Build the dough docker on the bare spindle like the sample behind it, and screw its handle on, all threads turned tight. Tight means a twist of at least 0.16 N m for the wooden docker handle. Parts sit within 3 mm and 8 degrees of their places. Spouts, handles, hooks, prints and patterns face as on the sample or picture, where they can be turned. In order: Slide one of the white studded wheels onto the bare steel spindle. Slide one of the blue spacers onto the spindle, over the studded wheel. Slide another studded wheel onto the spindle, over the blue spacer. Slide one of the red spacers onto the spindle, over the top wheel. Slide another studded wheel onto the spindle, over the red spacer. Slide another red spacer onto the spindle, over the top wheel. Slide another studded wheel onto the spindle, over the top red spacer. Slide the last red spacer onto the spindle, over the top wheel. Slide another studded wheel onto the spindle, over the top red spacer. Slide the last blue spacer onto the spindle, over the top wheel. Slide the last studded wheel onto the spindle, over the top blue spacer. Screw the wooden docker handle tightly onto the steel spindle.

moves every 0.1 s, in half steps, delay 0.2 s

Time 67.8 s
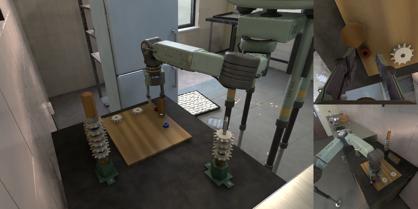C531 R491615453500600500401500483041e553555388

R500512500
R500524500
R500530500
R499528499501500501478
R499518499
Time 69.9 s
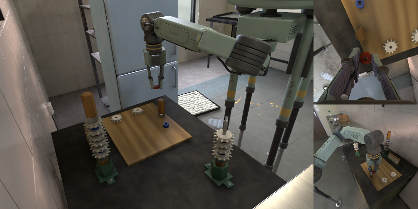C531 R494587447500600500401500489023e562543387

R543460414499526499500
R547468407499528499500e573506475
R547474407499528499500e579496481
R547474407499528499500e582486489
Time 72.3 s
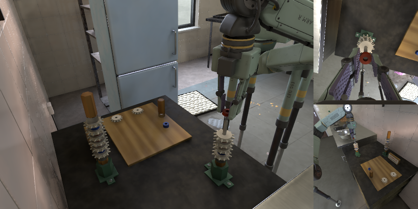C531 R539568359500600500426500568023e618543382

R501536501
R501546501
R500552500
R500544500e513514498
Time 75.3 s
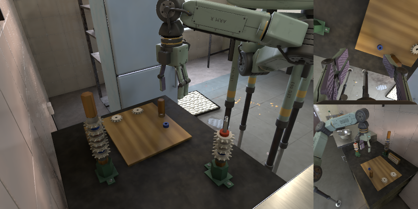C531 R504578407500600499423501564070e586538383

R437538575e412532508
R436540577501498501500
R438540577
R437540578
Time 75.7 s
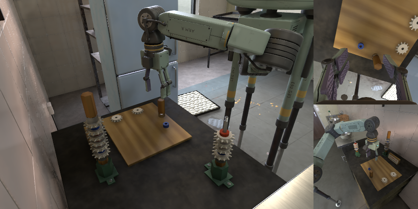C531 R490586424500600500423500563070e567542386

R438544577500498500500
R442554569
R449566562500498503500
R463574545
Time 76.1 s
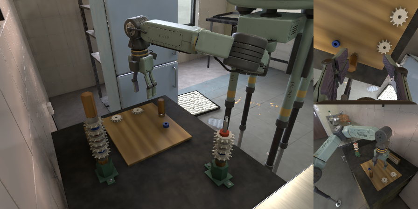C531 R477596441501600500422501562070e550545394

R475574529501498501500
R486556515
R494536506
R500516500
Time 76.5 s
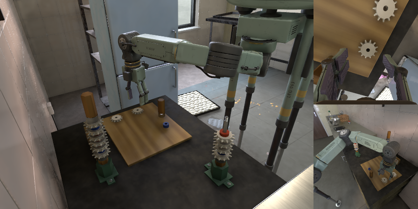C531 R469611450501600500421500561070e542552397

hold
hold
hold
R500506500
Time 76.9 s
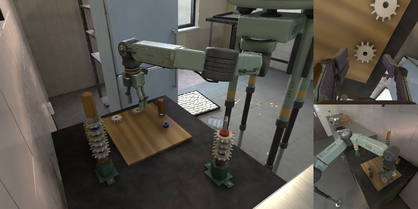C531 R469614450500600500421500561070e542553396

R500514500
R501526499
R500532497
R499528499
R500518500500500500479
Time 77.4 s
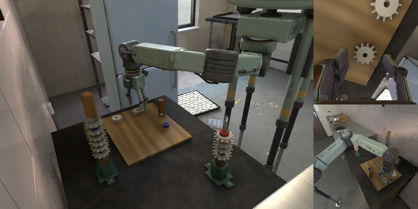C531 R469618450500600500421500561070e542555396

R500510500
R500504500
R500502500
hold
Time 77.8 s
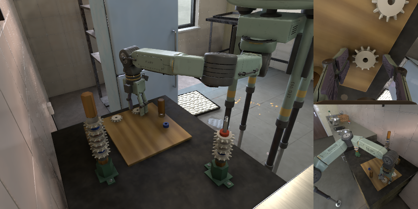C531 R469622450500600500421500561062e541557396

hold
hold
R500500500500500500495
hold
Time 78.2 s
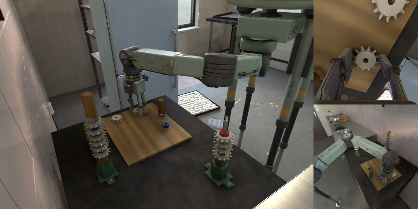C531 R469622450500600500421500561053e541557396

hold
R500490500
R500474500
R503448497
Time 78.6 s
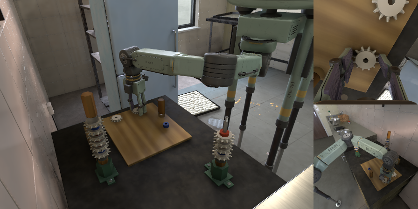C531 R469621450500600500421500561053e541556396

R505426491
R516412480
R527410465
R541418451500502500500
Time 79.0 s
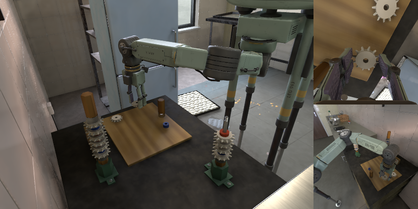C531 R471607448500600500421500561053e545550395

R549432439
R556446429499502499500
R559458426
R562464423500502497500e580486471
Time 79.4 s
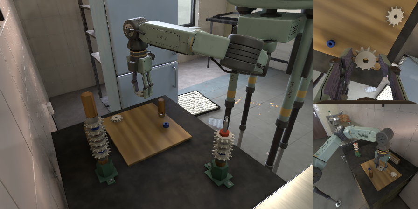C531 R481591435499600500422499562053e558543389

R563464422
R562464423500502500500
R562466423
R562466421499502499500
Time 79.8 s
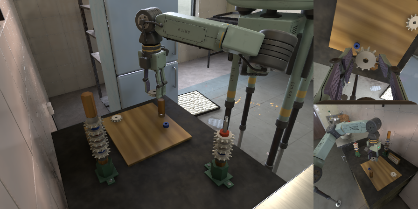C531 R494583419499600500423499563053e576542383

R562464421500502497500
R562464421500502497500
R562466423500502500500
R560468425500502500500
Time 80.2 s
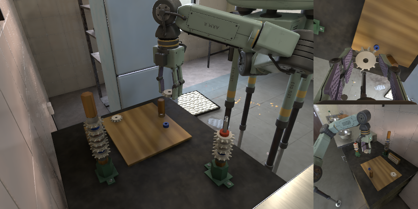C531 R508575401500600500424500565053e591542380

R562466421499502499500
R563468419499502499500e558492506
R562474418e563476515
R560482416499502499500e557480515
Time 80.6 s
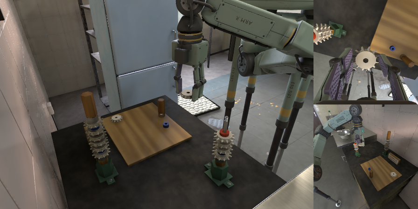C531 R521568385500600500425499566053e605543380

R557492416e545500507
R553502418500502500500e535514500
R545508430500502500500
R530508448499502499500
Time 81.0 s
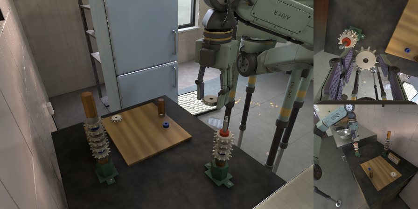C531 R534566367500600501426499567053e615542382

R518506470
R508504486
hold
hold
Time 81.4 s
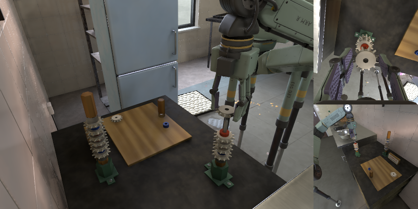C531 R539568359500600500426500568053e618544381

hold
R499508501
R499518501
R499526499e513498504
R499532499e519490509
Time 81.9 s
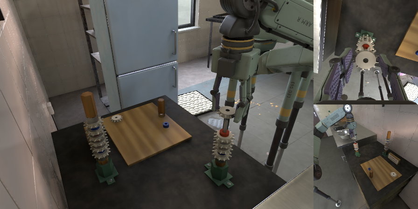C531 R539569359500600500426500567053e618545381

R501540501e517500505
R501544501e517514500
R500538500
R500526500500500500510
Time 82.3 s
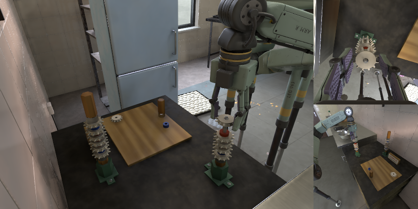C531 R539576359500600500426500567053e621545382

R500512500500500500509
hold
hold
R500500500
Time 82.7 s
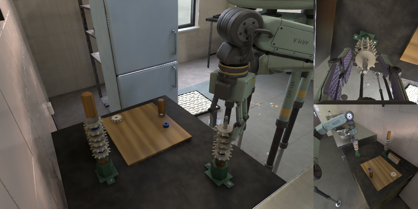C531 R539581359500600500426500568062e622547381

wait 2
R500488500
R500472500
R500450500
R499432501
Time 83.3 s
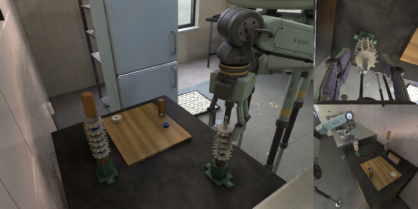C531 R539579359500600500426500567062e621546382

R491434516
R478446535
R465468560
R454490578
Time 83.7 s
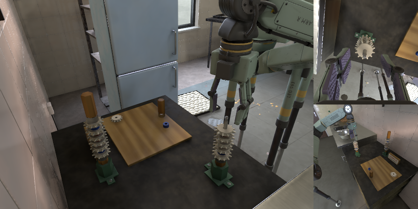C531 R537566361500600500426500567062e617539384

R448512586e473486502
R448528586501500501479e472490501
R448538583
R450544579
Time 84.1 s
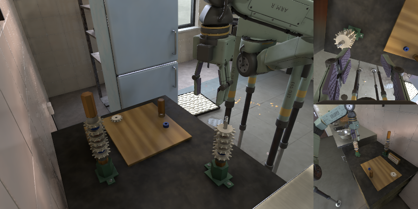C531 R527565378500600500426501567062e611535384

R452552576
R453556579
R452556576e444528483
R452556573e437534482
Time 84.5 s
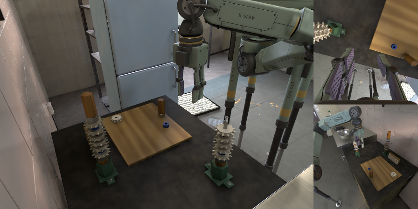C531 R517576395500600500426500567041e602536383

R455562570
R461568565
R466578556
R470584546
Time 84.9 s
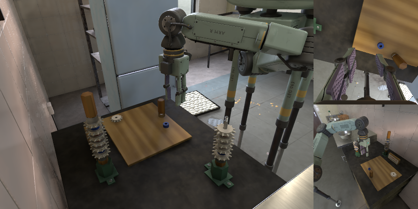C531 R507589411500600500426500567041e589542380

R478584532
R488580519
R495560509
R499536504
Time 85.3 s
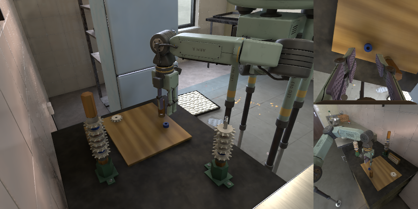C531 R501607420500600500426500567041e581548379

R501516501
hold
hold
hold
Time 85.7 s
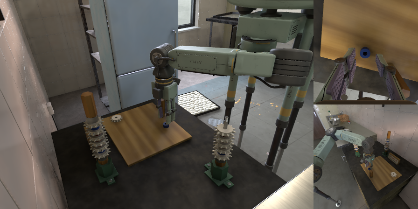C531 R501614421500600500426500567041e581551378

R499506499
R499514499
R500524500
R500532500
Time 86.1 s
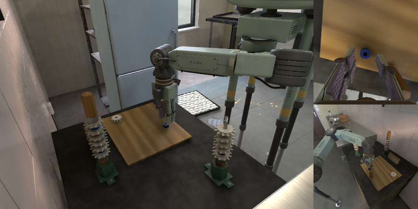C531 R500615421500600500426500567041e581551378

R500528500
R500520500500500500478
R500510500
R500504500
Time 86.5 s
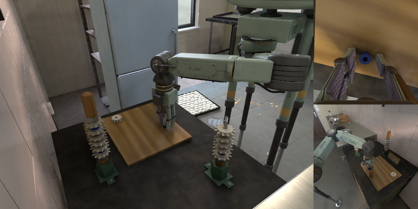C531 R501621421500600500426500567041e580554377

hold
hold
hold
hold
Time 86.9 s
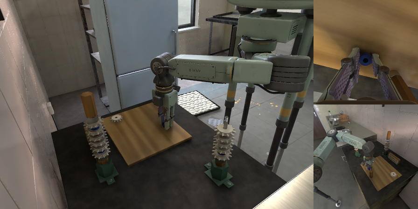C531 R501621421500600500426500567023e580554377

R500500500500500500495
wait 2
R500488500
R500472500
R501448499
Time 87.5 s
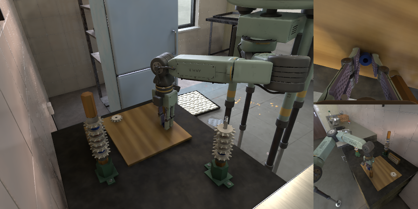C531 R501621421500600500426500567023e580554377

R503428494
R508412486
R515404478
R522406465
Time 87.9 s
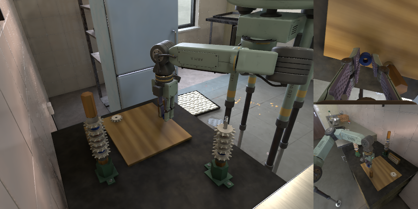C531 R501606419500600500426499567023e583548379

R529412455e543466510
R537426444
R542434432
R546442425
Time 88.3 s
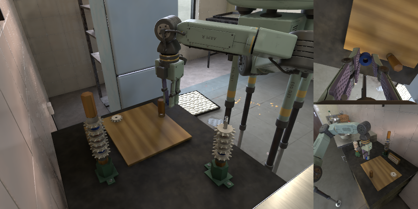C531 R507587410499600500426499567023e592541381

R548448424499500499500
R549450420
R549452420
R550456418e541494506
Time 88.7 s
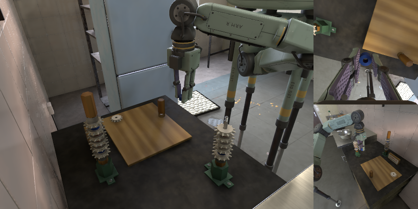C531 R518575394499600500426499568023e603540381

R550462418e538494506
R552472417e537502505
R552484414e535508503
R550496418
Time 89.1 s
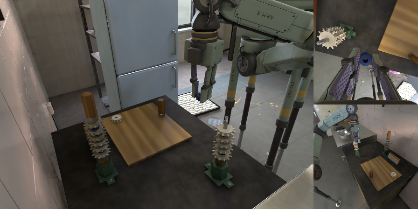C531 R529566376500600500426499568023e612540382

R543506428
R530510448
R518508467
R508502486
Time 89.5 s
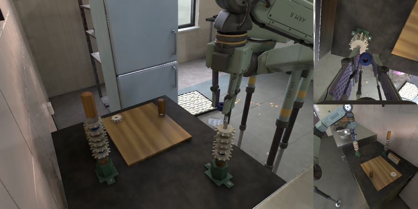C531 R538567361500600501426499567023e617543382

hold
hold
hold
R499512501
R497524500
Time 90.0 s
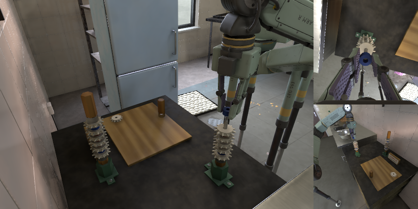C531 R539567359500600500426500567023e618543382

R499536499
R500540500e514504502
R500538500e519490509
R500528500500500500510e513494507
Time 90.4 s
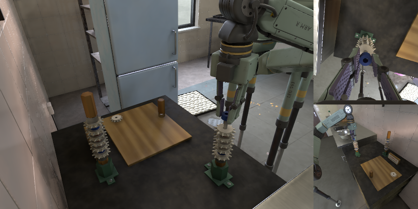C531 R539573359500600500426500568023e620546381

R500518500500500500509
hold
hold
hold
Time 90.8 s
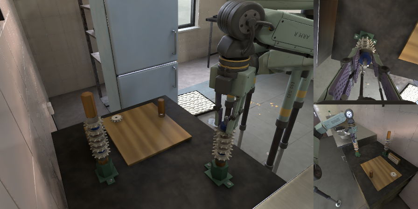C531 R538578359500600500426500568032e621545382

hold
R500488500500500500538
R500472500
R499450504
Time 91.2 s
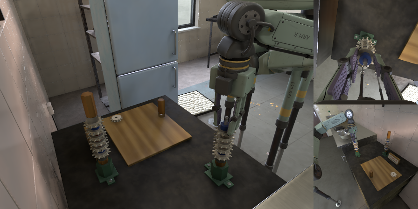C531 R539577359500600500426500567032e621545382

R495438511
R482444530500496500500
R466460553500494500500
R452486571500492500500
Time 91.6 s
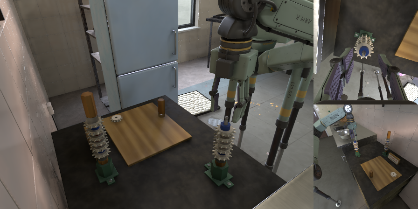C531 R537566362500600500425500566060e617539384

R441504579500490500500e465476505
R431518578500490500500e456480503
R424524574501492501500e445486500
R423530567501494501500
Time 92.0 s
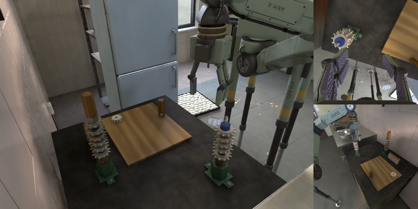C531 R525565378500600499421501561070e609534385

R422534561500494500500e428512489
R420536562500494500500e416528484
R415538560501494501500
R417536559501494501500
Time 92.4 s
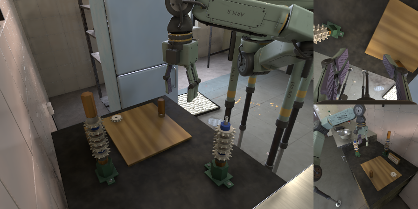C531 R508572392501600499418501557070e594536383

R418536560500494503500
R418536560500494503500
R418536560500494500500
R419536559500494500500
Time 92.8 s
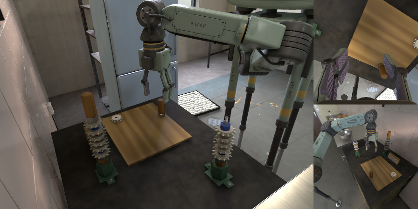C531 R490580405500600500416500554070e576538385

R418538560500494503500
R419536559500494503500
R418536557500494503500
R418538557499494501500
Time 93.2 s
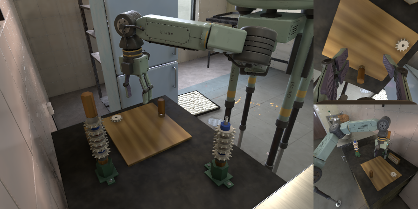C531 R472588418501600500413500550070e557541391

R421544557499494501500
R424554554501494501500
R432564548501494501500
R450572535500494503500
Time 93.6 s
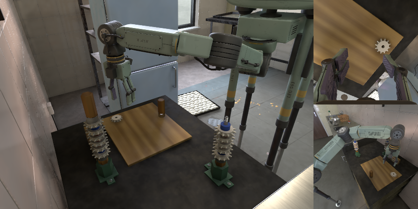C531 R455598431501600500411501546070e539546401

R465574522500494503500
R483556509
R493536502499498501500e497510500
R499516501
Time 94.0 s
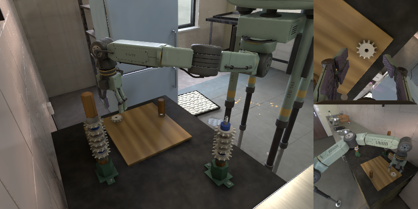C531 R447612436501600500409500542070e532554406

R500504500
hold
hold
R500506500
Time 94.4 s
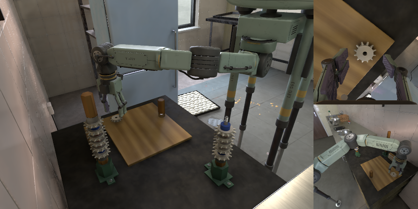C531 R447614437500600500409500542070e532554406

R500516500
R501526499
R500532497
R499528499
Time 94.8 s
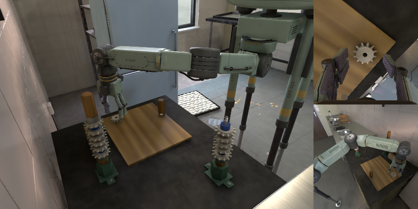C531 R447617437500600500409500542070e532556405

R500518500500500500479
R501510501
hold
R500502500
